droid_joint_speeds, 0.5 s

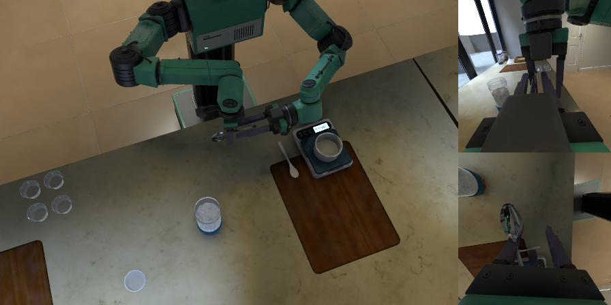R joints 113 41 -97 109 109 -94 -8, 452 -116 181, -1 -2 -100, -96 26 0, 48. L joints 55 36 -51 100 133 -45 -63, 477 -96 236, -2 -100 0, -100 2 -1, 27. Torso joints 670. Camera 1028 -317 1363, -40 14 -91, 33 94 0

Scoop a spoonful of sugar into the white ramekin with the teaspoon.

[0.00, 0.01, 0.00, 0.01, 0.00, 0.01, 0.01, 0.40, 0.00, 0.00, 0.00, 0.00, 0.00, 0.00, 0.00, 1.00, 0.000]
